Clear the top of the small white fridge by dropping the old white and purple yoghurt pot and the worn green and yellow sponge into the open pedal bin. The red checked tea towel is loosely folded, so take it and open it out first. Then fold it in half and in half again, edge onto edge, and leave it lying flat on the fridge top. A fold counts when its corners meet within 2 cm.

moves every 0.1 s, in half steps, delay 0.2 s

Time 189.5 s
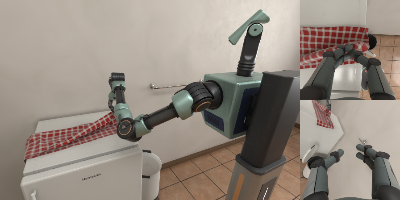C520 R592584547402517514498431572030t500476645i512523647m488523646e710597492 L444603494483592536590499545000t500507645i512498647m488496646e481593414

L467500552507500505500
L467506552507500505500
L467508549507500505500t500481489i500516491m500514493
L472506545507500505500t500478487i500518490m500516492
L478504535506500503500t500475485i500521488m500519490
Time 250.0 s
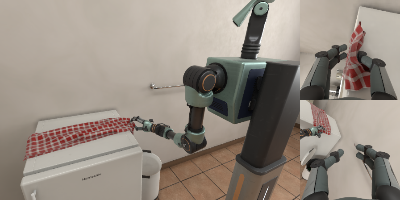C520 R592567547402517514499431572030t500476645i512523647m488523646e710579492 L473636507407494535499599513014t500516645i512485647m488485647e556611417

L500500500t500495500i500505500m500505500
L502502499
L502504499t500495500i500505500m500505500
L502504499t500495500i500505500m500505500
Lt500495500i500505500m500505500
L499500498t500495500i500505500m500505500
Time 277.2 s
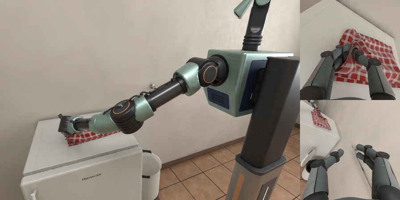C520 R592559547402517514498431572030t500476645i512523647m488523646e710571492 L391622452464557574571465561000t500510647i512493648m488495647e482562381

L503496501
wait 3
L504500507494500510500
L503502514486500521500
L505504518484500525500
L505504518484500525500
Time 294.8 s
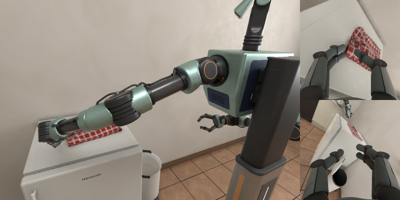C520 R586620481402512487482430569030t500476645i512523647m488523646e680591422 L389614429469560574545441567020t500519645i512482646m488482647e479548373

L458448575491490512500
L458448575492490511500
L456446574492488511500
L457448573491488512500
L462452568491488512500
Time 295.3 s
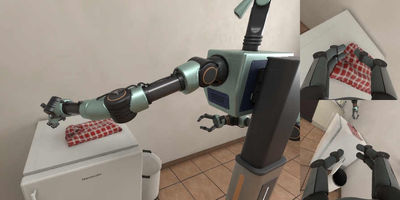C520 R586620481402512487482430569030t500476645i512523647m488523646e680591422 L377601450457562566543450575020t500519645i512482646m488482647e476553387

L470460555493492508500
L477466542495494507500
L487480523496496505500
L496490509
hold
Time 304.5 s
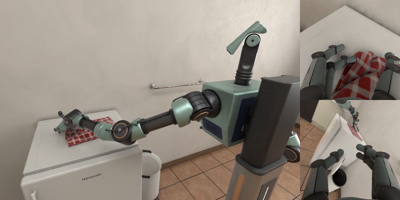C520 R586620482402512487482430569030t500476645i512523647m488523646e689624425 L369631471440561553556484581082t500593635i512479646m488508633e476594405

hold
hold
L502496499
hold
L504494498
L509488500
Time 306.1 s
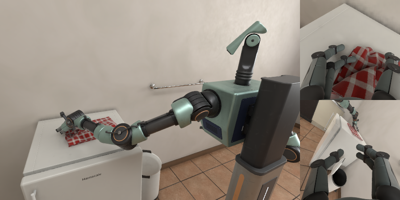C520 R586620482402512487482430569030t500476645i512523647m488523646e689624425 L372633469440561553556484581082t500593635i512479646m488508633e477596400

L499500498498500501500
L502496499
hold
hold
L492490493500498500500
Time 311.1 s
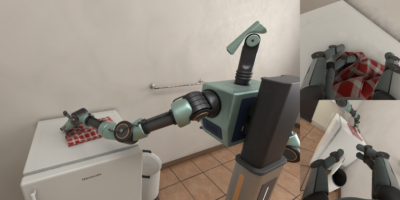C520 R586620482402512487483430569030t500476645i512523647m488523646e689624425 L372634479439562550548479585082t500593635i512479646m488508633e478597412

hold
hold
hold
L502496499
hold
hold
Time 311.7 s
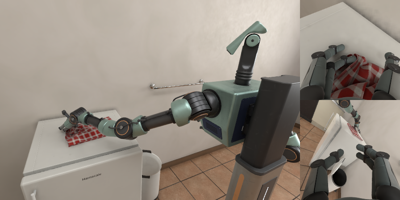C520 R586620482402512487483430569030t500476645i512523647m488523646e689624425 L370634480439562549548479585082t500593635i512479646m488508633e477595415

L496498500499498503500
L489498501497494504500
L488498502496492505500
L490498503496492505500
L489498501496492505500
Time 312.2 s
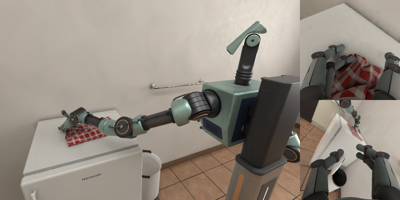C520 R586620482402512487482430569030t500476645i512523647m488523646e689624425 L368634480436561547546481587082t500593635i512479646m488508633e477593418

L487496498497494504500
L489498497496494502500
L491498496496494502500
L496496497
L499496498499498503500
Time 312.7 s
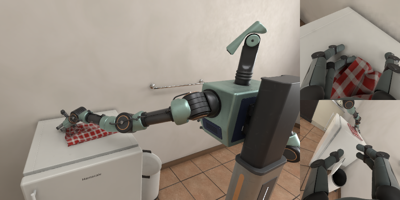C520 R586620482402512487482430569030t500476645i512523647m488523646e689624425 L364634480432561541541485590082t500593635i512479646m488508633e476590424

L501496497
hold
L503492496
L500476487500498500500
L498456476
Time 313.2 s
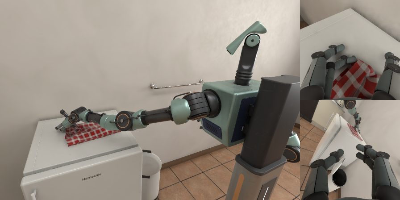C520 R586620482402512487483430569030t500476645i512523647m488523646e689624425 L363634480431560540540487591082t500593635i512479646m488508633e476590424

L511452469500494500500
L529458469500490500500
L539462470500490500500
L544462467500490500500
L558464455502486499500
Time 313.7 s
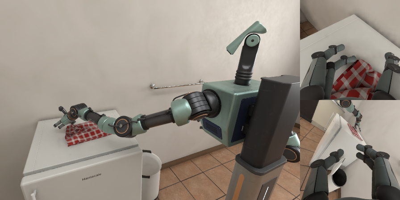C520 R586620481402512487482430569030t500476645i512523647m488523646e689624425 L366625473429560535535487593082t500593635i512479646m488508633e477595410

L571470446502482499500
L570484444500482500500
L565500447500484500500
L555510455500486500500
L544510463502490499500
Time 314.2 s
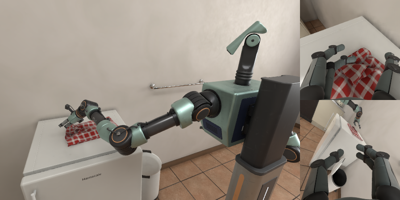C520 R586620481402512487482430569030t500476645i512523647m488523646e689624425 L382619460424560525521487597082t500593635i512479646m488508633e477588382

L529506478502494499500
hold
hold
hold
hold
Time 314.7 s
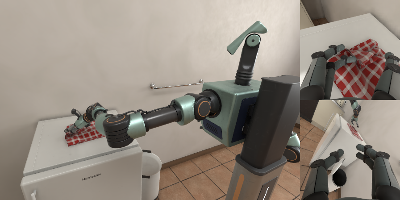C520 R586620482402512487483430569030t500476645i512523647m488523646e689624425 L390622454423560521515486598082t500593635i512479646m488508633e475572375

hold
hold
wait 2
Li500512500m500490508
Li500521491m500481510
Li500521491m500481510
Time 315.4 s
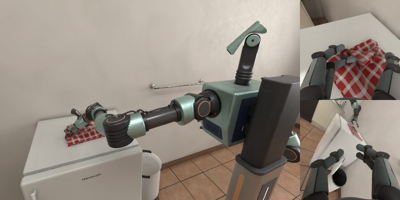C520 R586620482402512487482430569030t500476645i512523647m488523646e689624425 L389622454423560521515486598082t500593635i512481646m488507635e475572375

Li500521489m500485507
Li500518488
Li500514489
Li500509490
Li500505492
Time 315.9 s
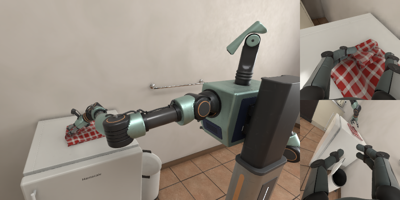C520 R586620482402512487483430569030t500476645i512523647m488523646e689624425 L389622454423560521515486598076t500592635i512512631m488486646e475572375

Li500503493
Li500503493
Li500502493
Li500502494
L501500497
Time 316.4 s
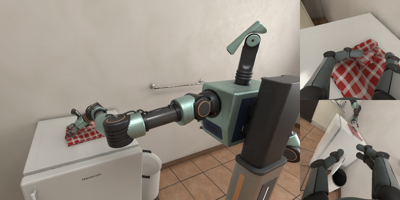C520 R586620482402512487483430569030t500476645i512523647m488523646e689624425 L389622454423560521515486598074t500593635i512518619m488486646e475572375

L499512498498500501500
L498526501496500502500
L498532505495500503500
L498526508
L497518511
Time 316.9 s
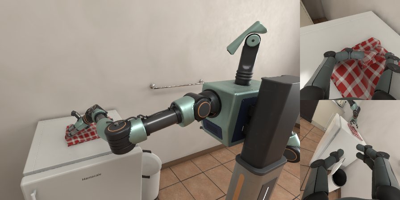C520 R586620481402512487482430569030t500476645i512523647m488523646e689624425 L389627454423560519515488598073t500593635i512519616m488486646e477583377

L496512514498500501500
L495508516498502501500
L495506516
L495502516503504501500
L496498514
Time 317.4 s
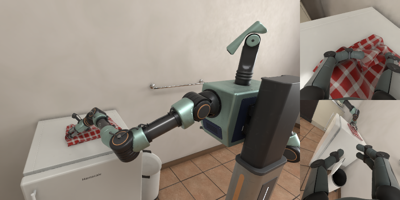C520 R586620482402512487482430569030t500476645i512523647m488523646e689624425 L387631458422560519516490598073t500593635i512519616m488486646e480595383

L498494513504504498500
L500494513
L502494512502502499500
L502494512504504498500
L505488513506504499500
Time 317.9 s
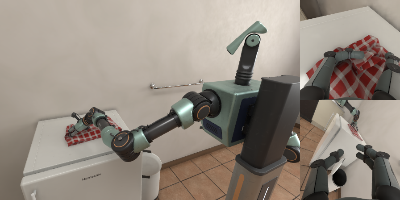C520 R586620482402512487482430569030t500476645i512523647m488523646e689624425 L386631462424561523519487597073t500593635i512519616m488486646e480597386

L510484515506504499500
L515480515505504497500
L517478516505506497500
L517478514505504497500
L517476514505504497500
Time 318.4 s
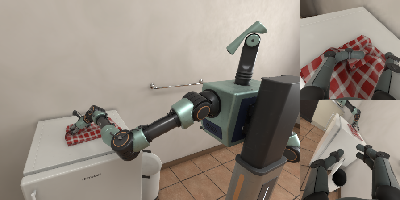C520 R586620482402512487482430569030t500476645i512523647m488523646e689624425 L388627466426561529523482596073t500593635i512519616m488486646e479595386

L516474512505502497500
L516476509504502498500
L512482505
L505492502
hold
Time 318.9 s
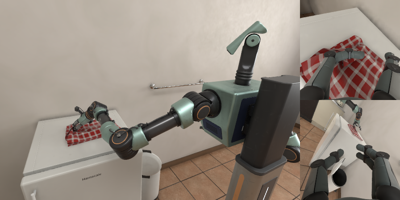C520 R586620482402512487483430569030t500476645i512523647m488523646e689624425 L391622469428561532524478595073t500593635i512519616m488486646e478593384

hold
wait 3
L503496501
hold
hold
hold
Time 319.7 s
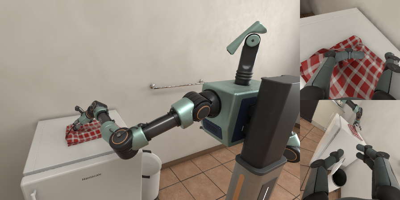C520 R586620482402512487482430569030t500476645i512523647m488523646e689624425 L391622469428561532524478595073t500593635i512519616m488486646e478593385

hold
L502502508500508500500
L502506517500514500500
L502506521500516500500
L500504521500516500500
L496502518500516500500
L493500517500514500500
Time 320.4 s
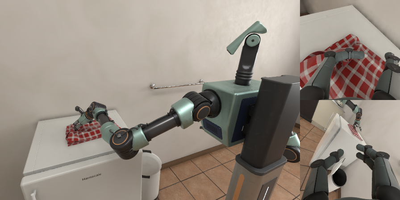C520 R586620482402512487482430569030t500476645i512523647m488523646e689624425 L391624473432562539533479592073t500593635i512519616m488486646e479595387

L493498517502514499500
L491498516500514500500
L489496513501510502500
L485496510
L480492506
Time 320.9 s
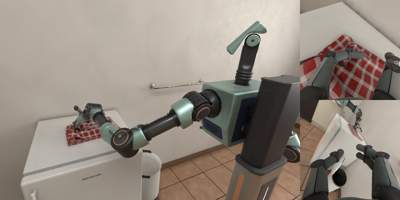C520 R586620482402512487482430569030t500476645i512523647m488523646e689624425 L389625478437562547544478587073t500593635i512519616m488486646e479597392

L480490504
L488492502
hold
hold
hold
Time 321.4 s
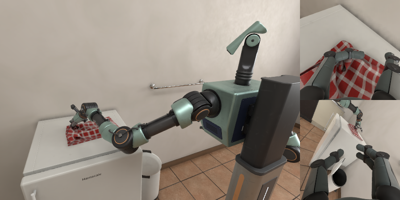C520 R586620482402512487482430569030t500476645i512523647m488523646e689624425 L384624479438561548545478586073t500593635i512519616m488486646e478598397

hold
L506490486
L508482473
L512476471496498502500
L511476478496496505500
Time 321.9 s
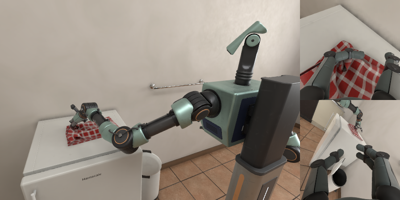C520 R586620482402512487482430569030t500476645i512523647m488523646e689624425 L385623478437561548545478587073t500593635i512519616m488486646e478595393

L509484491
L505494497
L502496499498500501500
hold
hold
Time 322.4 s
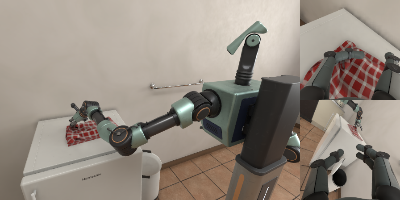C520 R586620482402512487482430569030t500476645i512523647m488523646e689624425 L386620474435561546544481588073t500593635i512519616m488486646e477593389

L508488494497498504500t500488507i500484516m500486501
L511480487496496505500t500471510i500448531m500481500
L513478486494494506500
L514478488492494506500t500480504
L516482491492496506500t500490501
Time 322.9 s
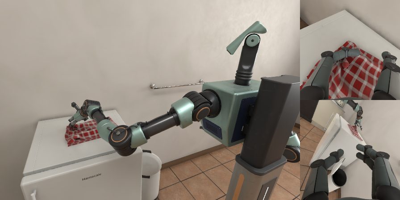C520 R586620482402512487483430569030t500476645i512523647m488523646e689624425 L387617472433561543543484589075t500575643i512493639m488473647e477590386

L515482494494496506500t500493500m500499500
L512488496t500488500
L507494496499498503500t500482500
L504496498t500482500
Lt500485500
